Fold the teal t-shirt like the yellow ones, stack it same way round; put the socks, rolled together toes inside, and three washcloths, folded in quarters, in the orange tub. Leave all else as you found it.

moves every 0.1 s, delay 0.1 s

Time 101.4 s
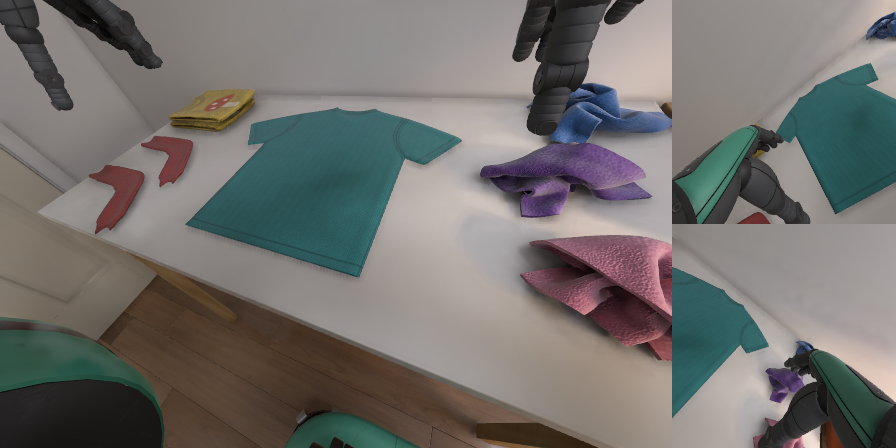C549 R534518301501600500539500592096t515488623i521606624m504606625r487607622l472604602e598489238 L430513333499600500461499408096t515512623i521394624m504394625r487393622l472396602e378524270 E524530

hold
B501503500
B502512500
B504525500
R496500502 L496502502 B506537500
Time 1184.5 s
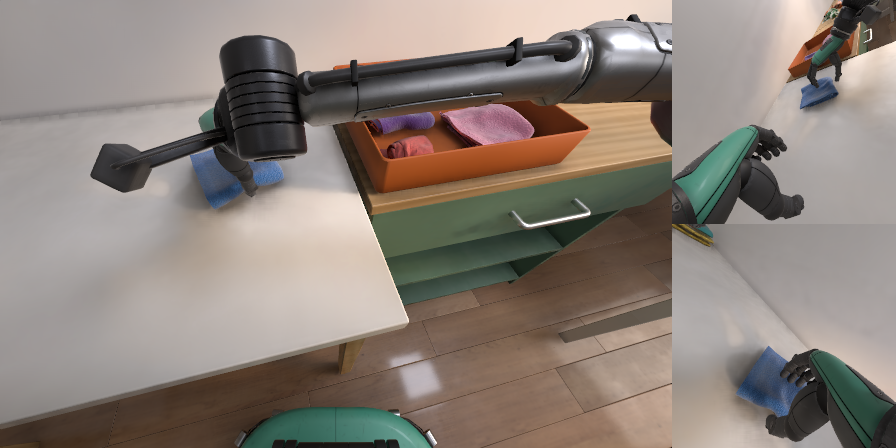C553 R463559324484596521442473577056t515511624i521582625m504582625r488583622l473585609e570511292 L383537297508599512444514418066t515494624i521412625m504412625r488412621l473412610e375544209 E500532

R501491499498500499500
R501489499498500499500
R501486500498500499500e499491498
R500485500498500499500e497490498
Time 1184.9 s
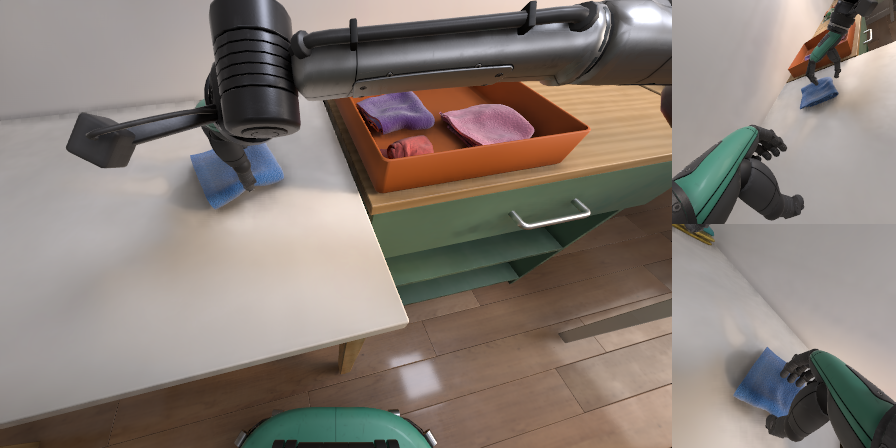C553 R463555323486597518442477578056t515511624i521582625m504582625r488583622l473585609e570509291 L383537297508599512444514418066t515494624i521412625m504412625r488412621l473412610e375544209 E500532

R499485499499500499500e498491498
R500486499
R500491500
hold
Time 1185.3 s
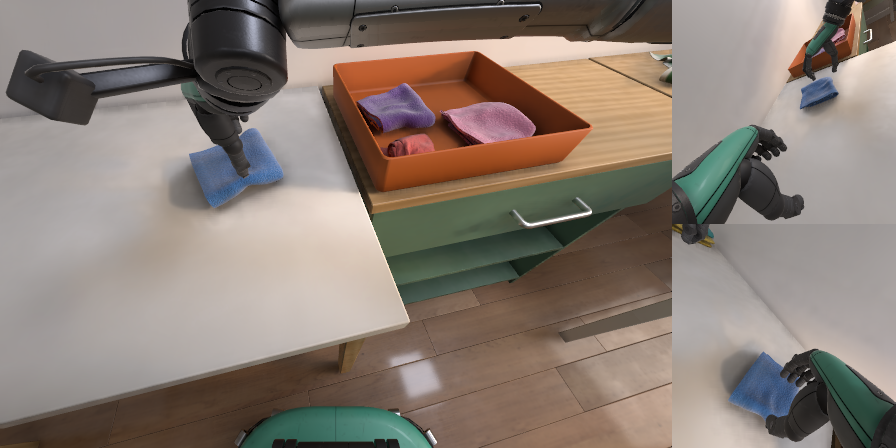C554 R463549323488598517441479578056t515511624i521582625m504582625r488583622l473585609e570505290 L383536297508599512444514418066t515494624i521412625m504412625r488412621l473412610e375543209 E500532

hold
hold
R501502502500501500500t500498500i500502500m500502500r500502500l500502500
R502505505499502500500
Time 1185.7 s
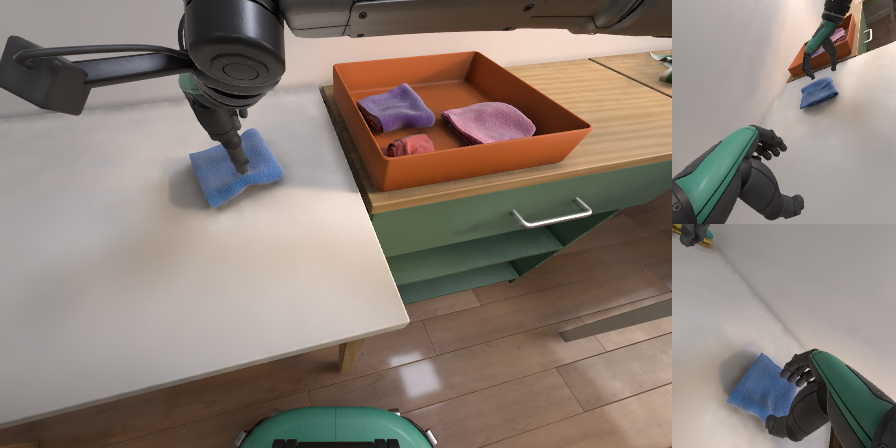C554 R463548323488598517441479578056t515511624i521582625m504582625r488583622l473585609e569505290 L383536297508599512444514418066t515494624i521412625m504412625r488412621l473412610e375543209 E500532

R502507507499502499500
R501508507499502499500
R501509506499503500500
R501510506499503500500
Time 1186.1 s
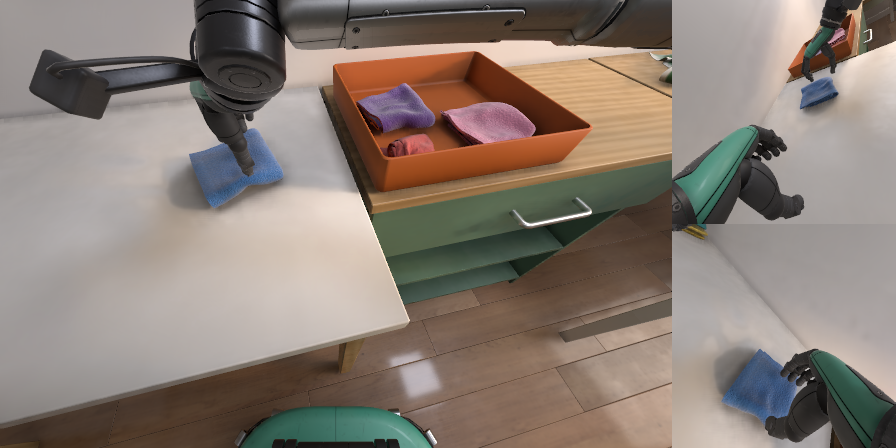C554 R464551326489598516444481581059t515510624i521584625m504584625r488585622l473587609e569506291 L383536297508599512444514418066t515494624i521412625m504412625r488412621l473412610e375543209 E500532

R501511504499503499500
R500512503
R500512502
R500512501499501500500
